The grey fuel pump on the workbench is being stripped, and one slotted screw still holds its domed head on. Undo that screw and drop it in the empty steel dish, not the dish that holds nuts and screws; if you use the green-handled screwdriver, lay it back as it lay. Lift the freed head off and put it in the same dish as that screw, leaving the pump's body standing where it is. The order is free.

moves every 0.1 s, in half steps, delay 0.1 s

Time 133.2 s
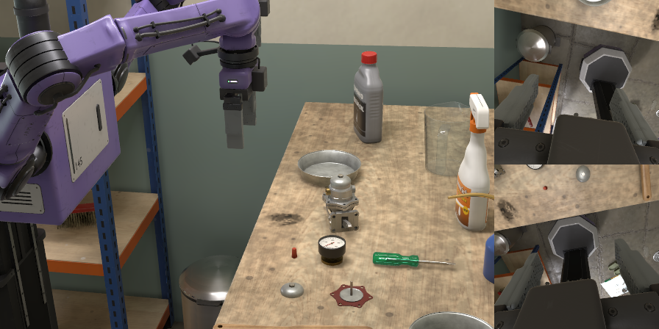C525 R493644585500600500480500402094e422595540 L496645705500600500480500402094e439624756

hold
L502500501
L508502502504502496500
L521506506512508490500
L538508510520514483500
L555510514530522477500
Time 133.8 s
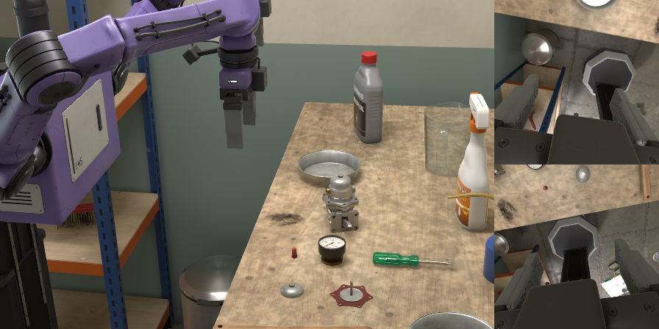C525 R493644585500600500480500402094e422595540 L498645706503600504477504403094e440624756

L573508519539528471500
L590504521550538467500e514464476
L606494520559546463500e517458471
L619482513570556459500e520456465
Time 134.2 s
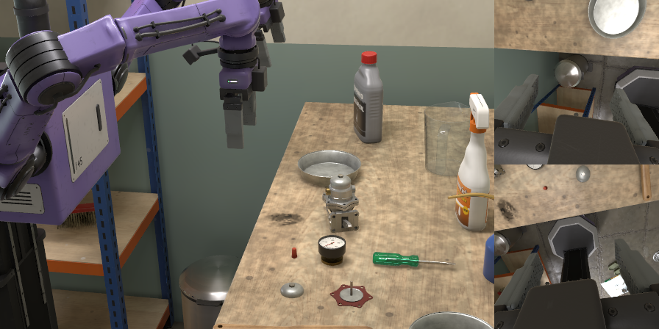C525 R493644585500600500480500402094e422595540 L511647709523594525464532412094e442620753

L628466499580568457500e522456462
L634452478590578458500e523454454
L636438452600588461500e524452447
L633430419611596466500e525452441
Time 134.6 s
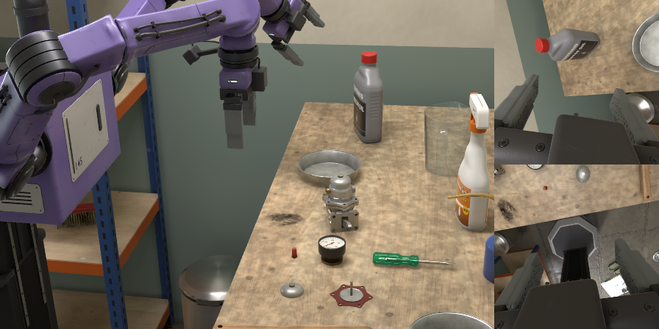C525 R493644585500600500480500402094e422595540 L533641708558566547450575457094e446611746

L623426385619600473500e527452437
L610432352628604477500e526454430
L594442326637604482500e526456426
L577458306645602483500e524460420
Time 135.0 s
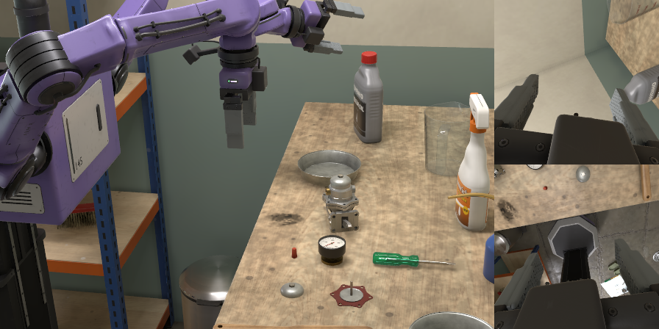C525 R493644585500600500480500402094e422595540 L554629688592523533463582544094e450603735

L557474294651598484500e523464418
L538496291657594482500e521470414
L520518295660590480500
L503542307662588476500
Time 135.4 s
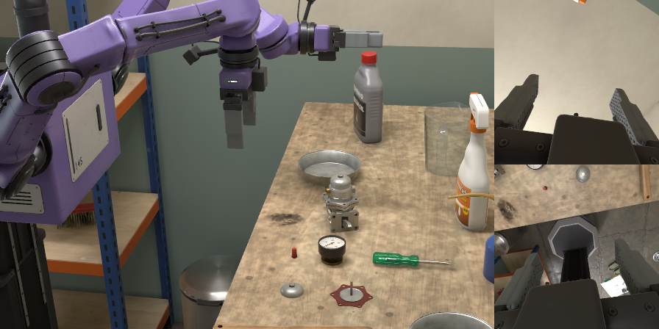C525 R493644585500600500480500402094e422595540 L564625653599503486513512598094e454596720

L488564324661584474500
L476586347657584472500
L467600374653582472500
L462608402649580472500
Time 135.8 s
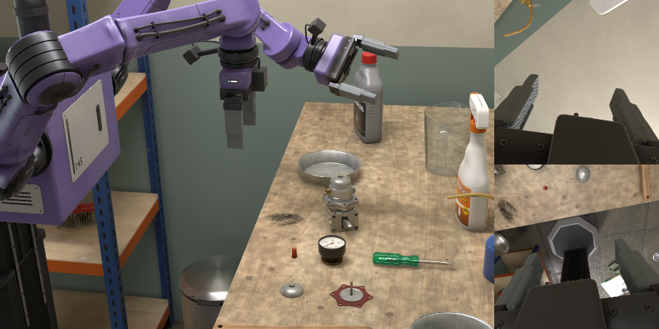C525 R493644585500600500480500402094e422595540 L562636623583520449548428550094e457593703

L460614433643578474500
L460610460635576476500e505506424
L464600482627572479500
L469588500616568482500
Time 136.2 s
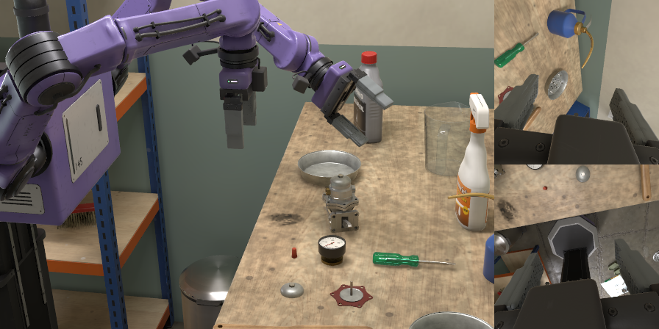C525 R493644585500600500480500402094e422595540 L555655612564555447535417457094e458593689

L476572512606560486500
L480558521595554490500
L485544526584546493500e494510445
L487534527572540494500e493510452
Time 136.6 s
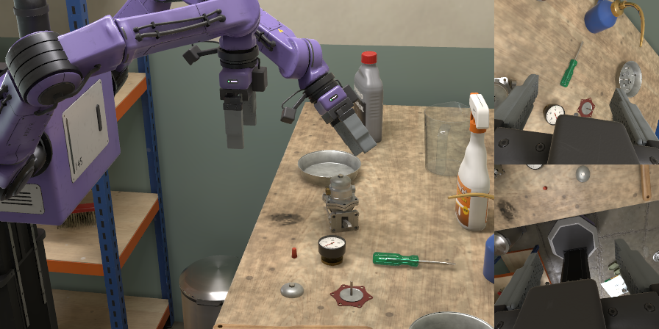C525 R493644585500600500480500402094e422595540 L551668614554577467503459409094e457595678

L490522524560532497500e492508458
L492514521548526497500
L496508516534518499500
L499504511521510499500
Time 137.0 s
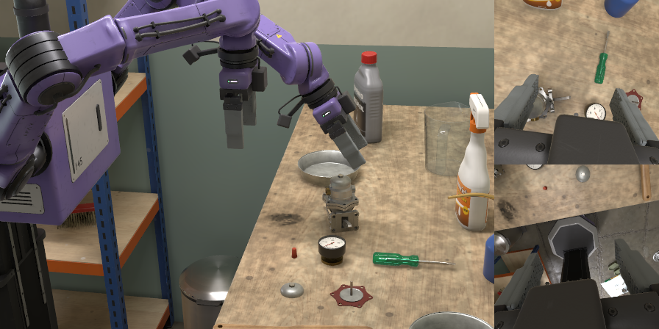C525 R493644585500600500480500402094e422595540 L549672618552584486483494402094e456596671

hold
L499502502
hold
hold
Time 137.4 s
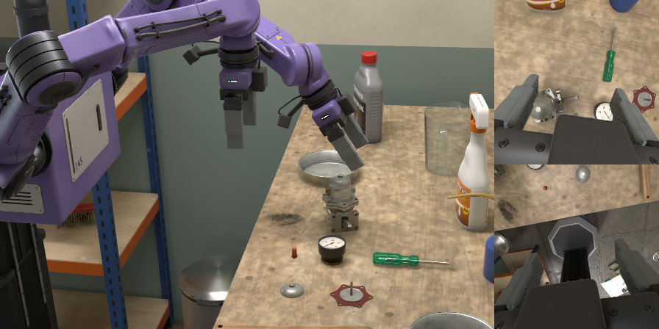C525 R493644585500600500480500402094e422595540 L549672619552585489480500402094e456597669

hold
R509526491501492476460 L498518481500500500460
R518552482501484453460 L497538461501500498460
R522570475504478435460 L497554445499500497466
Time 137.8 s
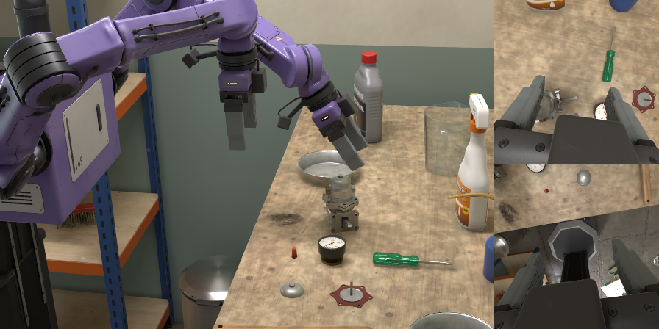C525 R494647585507600500482501402073e422595539 L549674618552585489480500402064e456597669

R522570473506478431485 L496556437500500496500e515538461
R521568477506476429500 L497556440e522542473
R522568482505476428500 L497558445499500497500e529544479
R521566486505476428500 L502558452e530548481
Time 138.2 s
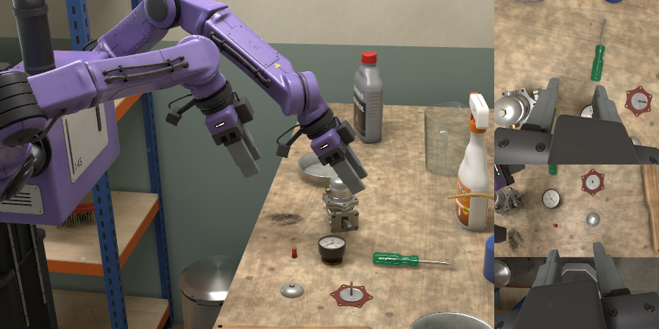C525 R498659580545589505497507400043e413603523 L549684607553584490480501402045e459603662

R519566485505476428500 L501562453499500497500e530550484
R515566483505474428500 L502564456e533556488
R513564482504474430500 L505566460e533560492
R512560486505476433500e462636443 L505564467e532560494
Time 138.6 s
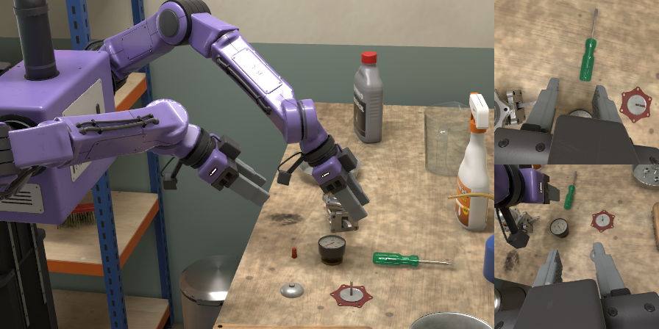C525 R502670577577563515514506401043e404616510 L549694599554583490481500402045e464612659

R511554488506478436500e461638453 L507562472e530562495
R505542489505484451500 L507546481e518546496
R499524493501490471500 Le510526498
hold
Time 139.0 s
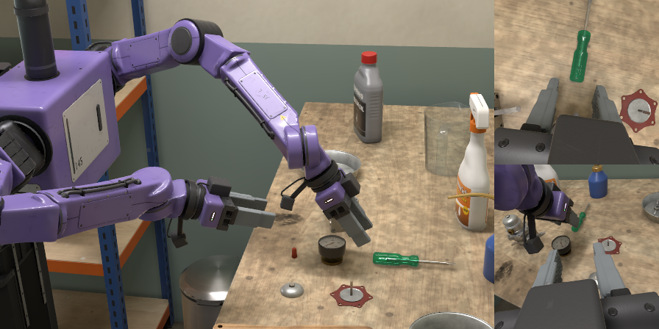C525 R503679574591533526527501404043e398638502 L550704595554583490481501402045e469623658

hold
hold
L524516496
L547534490500502500500
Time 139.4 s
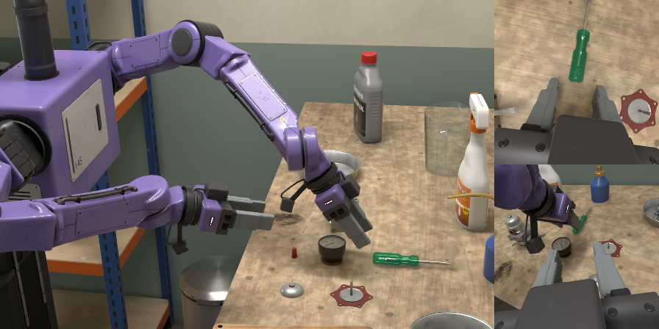C525 R503679574591531527528500404043e397640501 L550704594555583489480500402045e470624658

L560548488
L559548489
L543544495
L528536498
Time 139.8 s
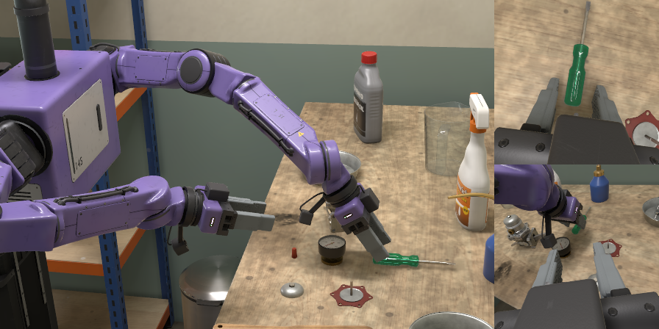C525 R503680574591531527528500404043e397640501 L560712592554584489480500402045e473639655

L512522499
hold
hold
hold
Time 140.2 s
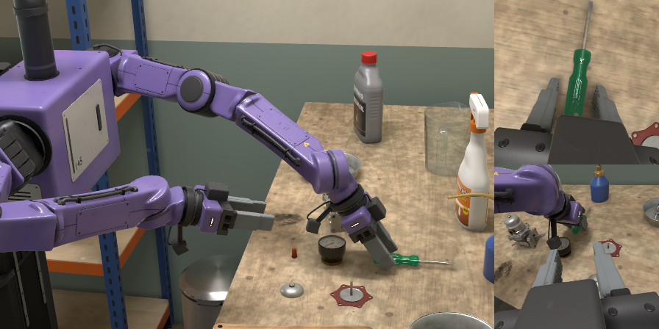C525 R503679574591531527528500404043e397640501 L562716592554583489480500402045e472649653

hold
L500500500500500500460
L500500500500500500460
L500500500500500500473
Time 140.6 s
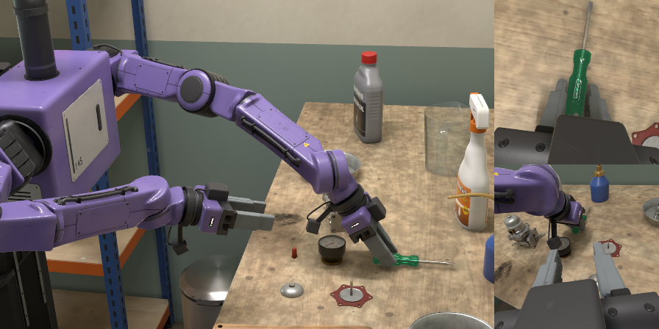C525 R503679574591531527528500404043e397640502 L562716592554583489480500402023e472649653

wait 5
L493460501
L483422503
L477392506496496503500
L470394512492492507500
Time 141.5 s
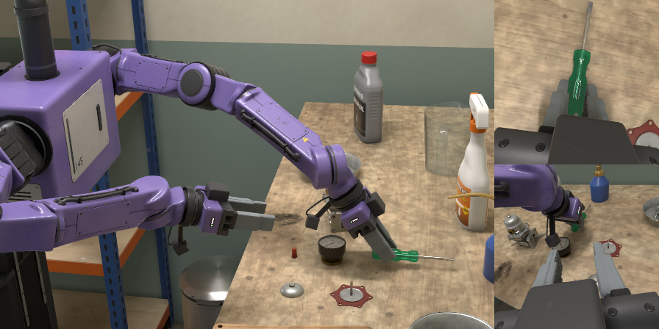C525 R503680574591531527528500404043e397640502 L561711592555583489480500402022e472642654

L466408514484484514500
L465426516478474522500e500434545
L463446520469462531500
L461458523461454537500
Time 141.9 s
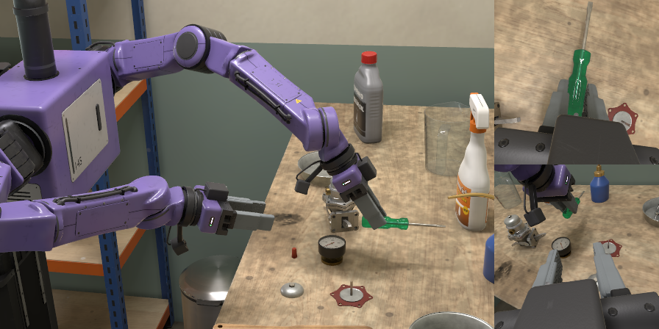C525 R503679574591531527528500404043e397640501 L556694594550585487488492401022e472626660

L459466524455450540500
L457468523454448542500
L457468523453448544500
R502500505 L460468522453446544500
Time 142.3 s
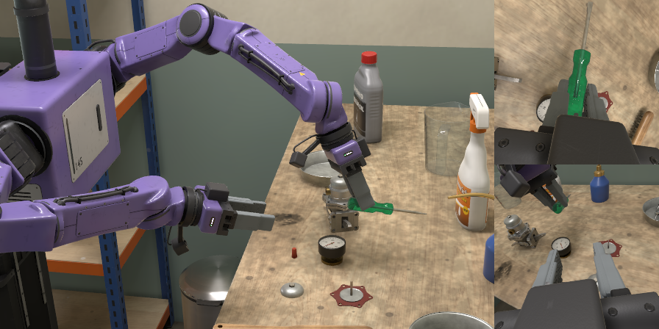C525 R503679574591531527528500404043e397640501 L549688598536591477520469407022e473618669

R513494536 L461466523453446544500
R528488570 L461466520453446544500
R536484597 L462466521453448544500
R541482606 L464466522452448543500
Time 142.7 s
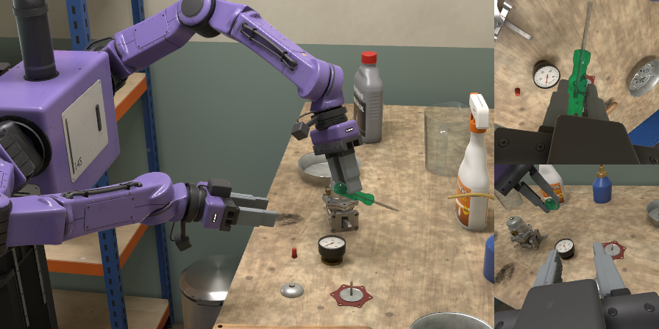C525 R505679579591531527528500404043e403637503 L542682602522590462556456430022e473612681

R540482607e615460565 L464464522452448541500
R539480605 L462462521452446541500
R537480604 L462462521454446542500e486488585
R534482598 L464462522453448544500e484492586
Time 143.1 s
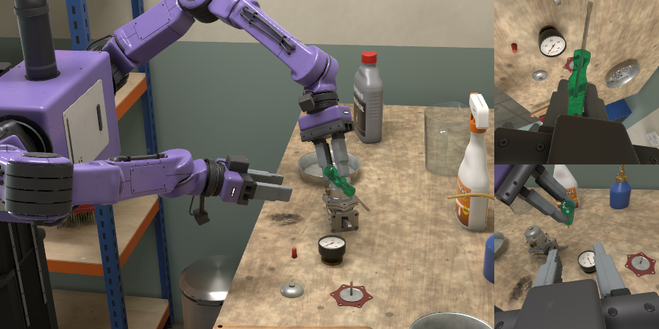C525 R513676597591531527528500404043e424629514 L536677605516581444584459464022e472608694

R525488571 L468462524453448544500e483494583
L470462523452448541500e477494580
L469462522454448542500
L468464520458452539500
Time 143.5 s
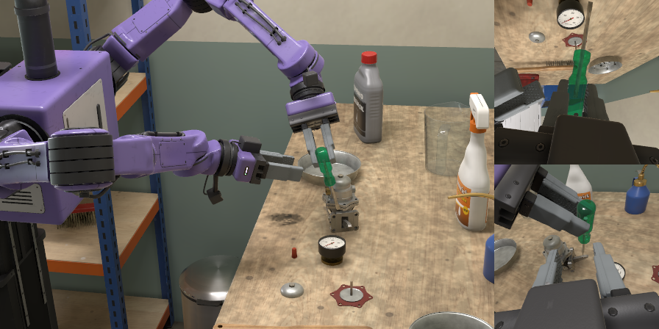C525 R518673610591531527528500404043e435625524 L531670610517567428598479503022e469606709

L478474513470466528500
L489488508
hold
hold
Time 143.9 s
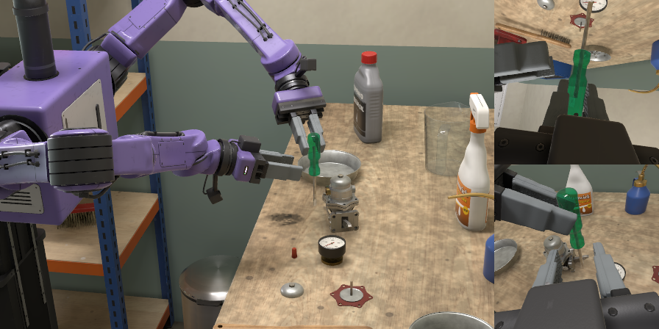C525 R518673610591531527528500404043e435625524 L526665612523556420596500528022e465606718

L501500498500500500500
hold
hold
R521506508
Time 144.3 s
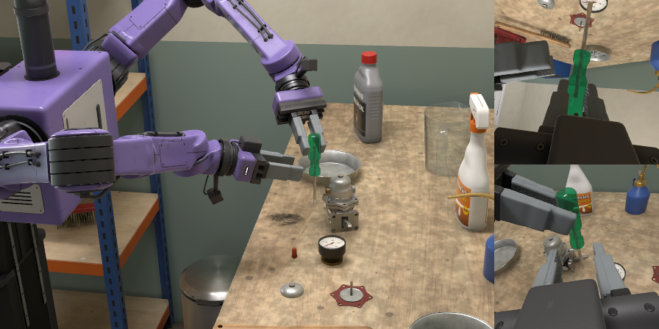C525 R518673610591531527528500404043e435625524 L527665612523556420596500528022e465606718

R545514514
R562520520
R563522518
R543516513
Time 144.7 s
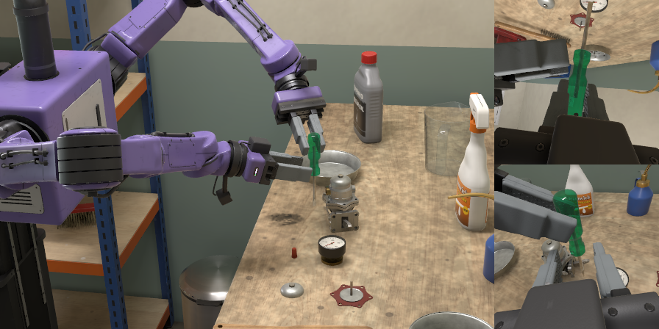C525 R524675612591531527528500404043e439626528 L526665612523556420596500528022e465606718

R521506506500500500460
R504500502500500500460
R498498499500500500464
hold
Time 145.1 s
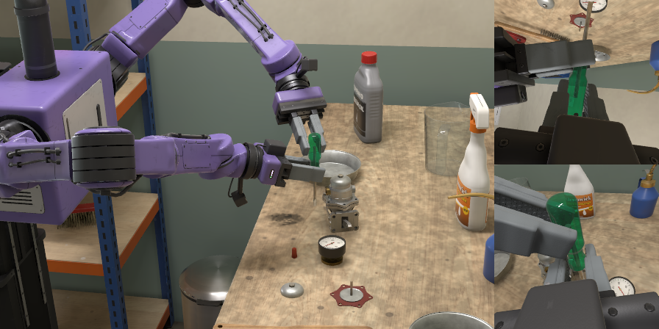C525 R529677613591531527528500404022e442628531 L527665612523556420596500528022e465606718

hold
hold
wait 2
L500500500500500500512
L500500500
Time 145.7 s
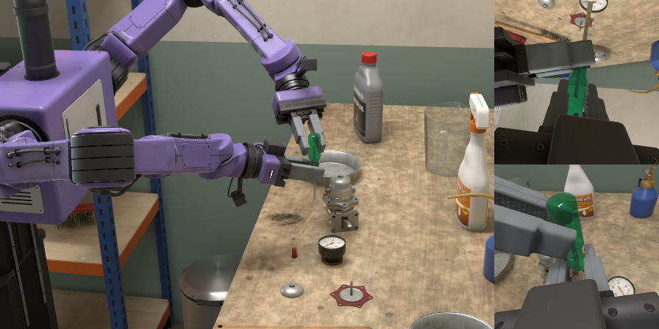C525 R529677613591531527528500404021e442628531 L527665612523556420596500528025e465606718

hold
R500500500
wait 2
L498500499504500502500
L499502497520500505500
L500504496541500512500
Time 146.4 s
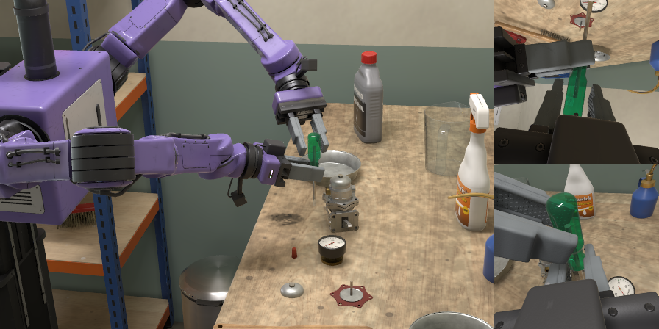C525 R529677613591531527528500404021e442628531 L527665612523556421596500528034e465605718

L501504494555500516500
L501504494563500518500
L501504498564500519500
L501504503564500519500
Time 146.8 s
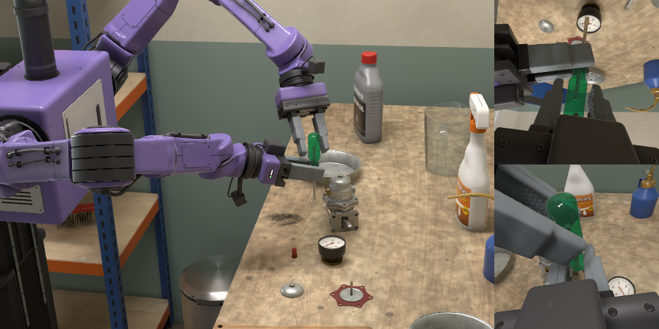C525 R529677613591531527528500404021e442628531 L527666612517577439596501528034e460595700

L500506504563498518500
L498508504563498518500e509532388
L498508504563500518500
L497508505561500517500e515560391
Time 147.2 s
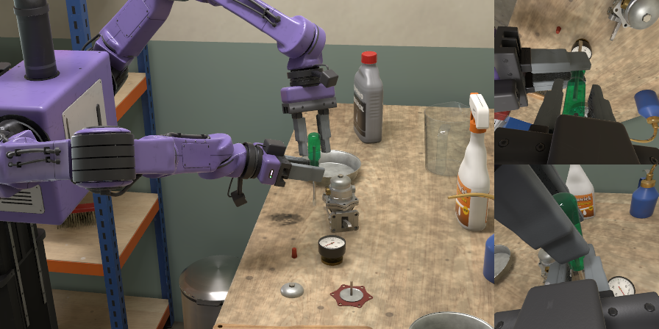C525 R529677614591531527528500404021e442628531 L527667612508596472596500528034e459595679

L498504504543500513500e506548416
L497502501523500507466
hold
hold
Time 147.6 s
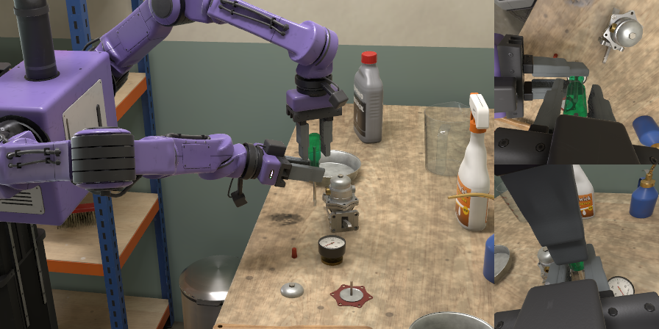C525 R529677613591531527528500404021e442628531 L527668612500600499596500528028e460603664

hold
hold
hold
hold
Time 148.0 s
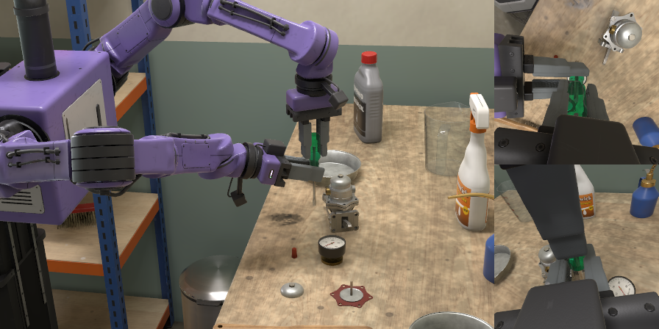C525 R529677614591531527528500404021e442628531 L526668613500600500596500528023e460604664

hold
hold
hold
R500500500500500500517
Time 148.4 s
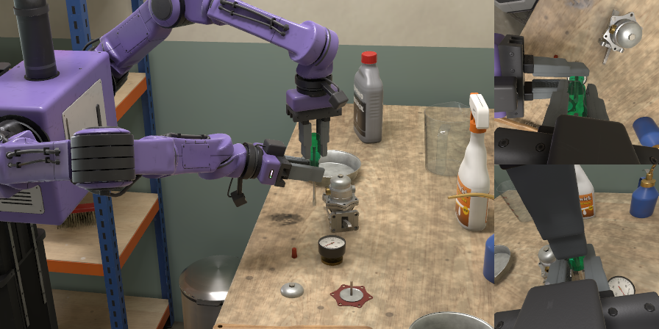C525 R529677613591531527528500404021e442628531 L526668613500600500596500528023e460604664

hold
hold
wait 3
R494498499
R467488490
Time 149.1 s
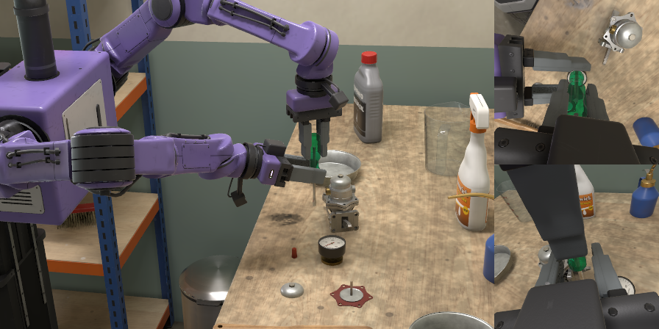C525 R529677613591531527528500404038e442628531 L526668613500600500596500528023e460604664

R439482483499498502462e466488465 L501500503500504500500
R441498488496492507500 L500498513500526500500
R466524501493486514500 L500498527500550500500
R503556517489478521500 L502498537498570499500
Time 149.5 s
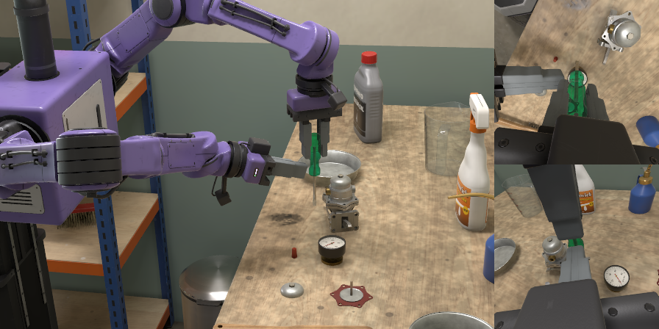C525 R521676611590533529530500405000e438626526 L526668614500600500598500521023e461604664

R526574529489474526500 L505498543500576500500
R538580535489474526500 L504498545500578500500
R539576533490476524500 L503498542500576500500
R540566531491482518500 L500498540500576500500
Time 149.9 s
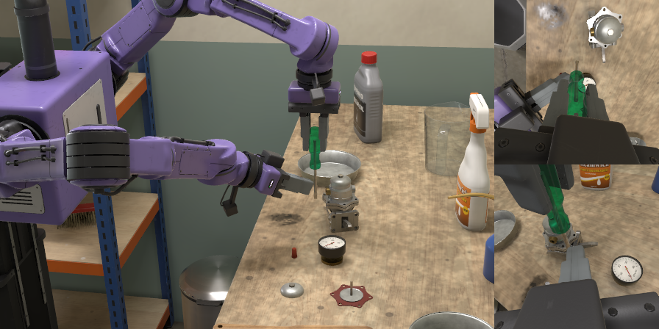C525 R525688616579548538544499410000e440626529 L527668621500600500597500476023e461601671

R543558531495488511500 L500496540500576500500
R547550531497494505500e537530546 L502496541500576500500e512498551
R547542531e533534541 L503498542500576500500e514502552
R534526522e523526530 L502498541502578501500e514504552
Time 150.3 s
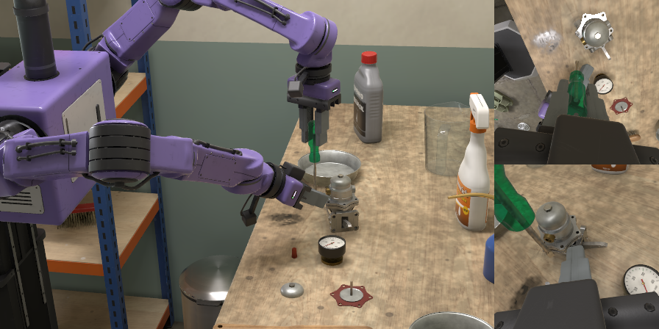C525 R533698621573554542550500414000e447628538 L528667628500600499576499435023e463599679

R517512511e511512514 L502498541502578501500
R504502502500500500500e503502504 L501496538502576501500
Re500500500 L502498537500570500500
L507504530500558500500
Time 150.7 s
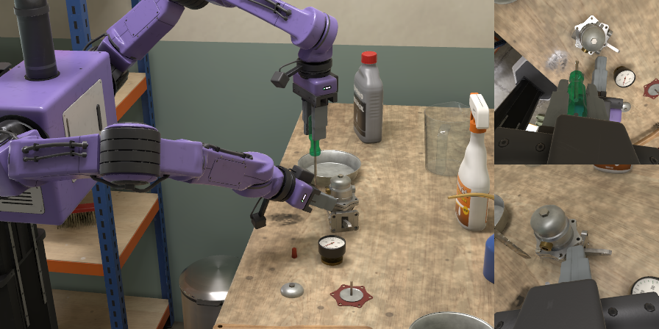C525 R536701623572555542550500414000e450632542 L528667635500600500539500408023e465600688

L513512522499544502500
L521520513499526502500
L523522503500512500500
L516516499
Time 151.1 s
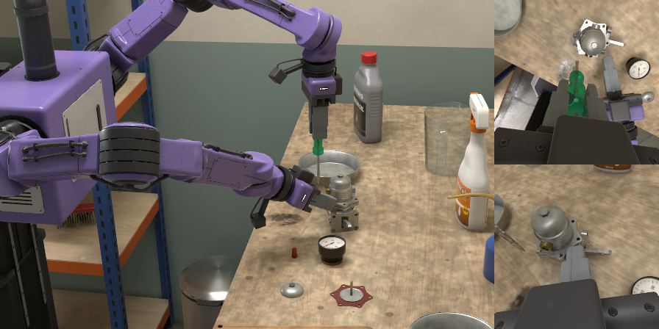C525 R536701623572555542550500414000e450632542 L531669639499600500515500401023e467602693

hold
hold
L500500500
hold
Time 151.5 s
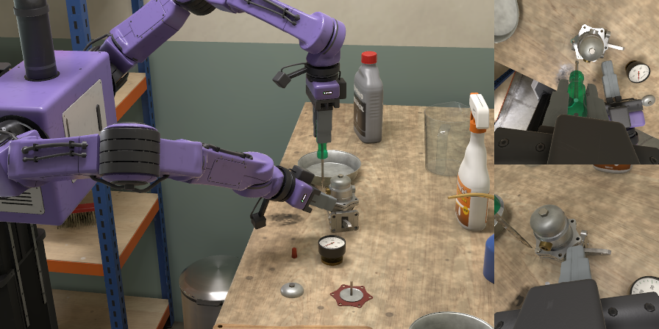C525 R536701623572555542550500414000e450632542 L532671638500600500515500401023e469604692

hold
R507508504 L501502498
R512518508 L503504499
R512522508 L504504500
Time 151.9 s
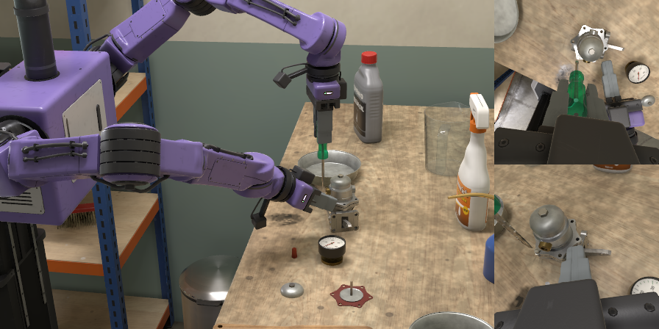C525 R537702624572555542550500414000e450632542 L532671638500600500515500401023e469604692

R508520506 L505506498
R505518503 L505506498
R502516501 L504506497
L503508499
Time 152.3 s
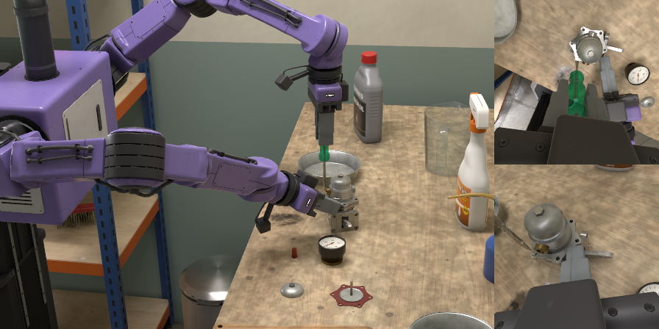C525 R538704624573554542550500414000e452635544 L533672638500600500515500401023e469605691

L504510500
L504514500
L504512500
hold
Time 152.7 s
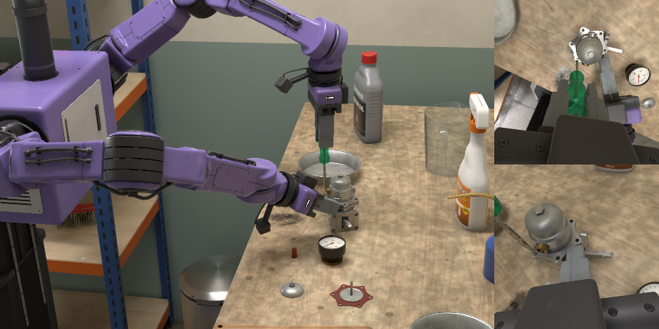C525 R538704624573553542550499414000e452636543 L533674638500600500515500401023e470605691

L503504499
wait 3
L504502502
L506504501
hold
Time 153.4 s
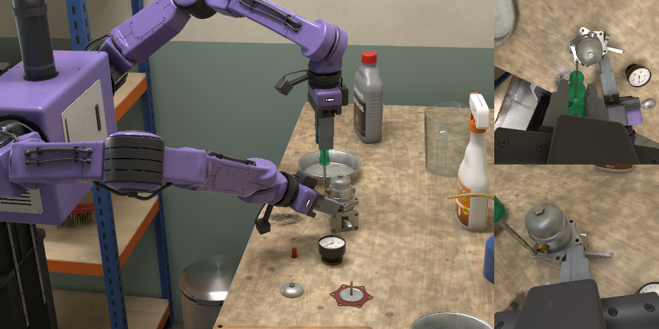C525 R538704624573553542550499414000e452636543 L533674638500600500515500401023e470606691

hold
hold
L504504500500454500500
L503504499500406500500e486482479
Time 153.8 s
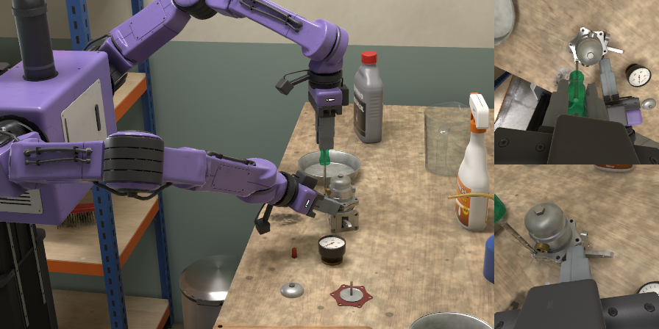C525 R538704624573553542550499414000e452636543 L533674638500600500515500401023e470606690

L501504498500368500500
L501504498502358501500
L503504499502356501500e480482461
L505504498500358500500
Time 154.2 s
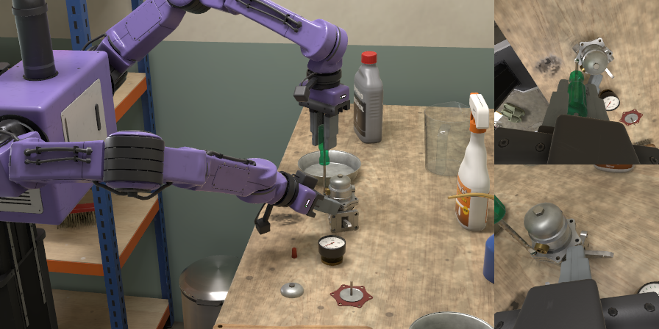C525 R538704624573553542550499414000e452636543 L533674638500600500578500438023e467602686

L504504500499358502500
L504504500499366502500
L503504499500404500500
hold
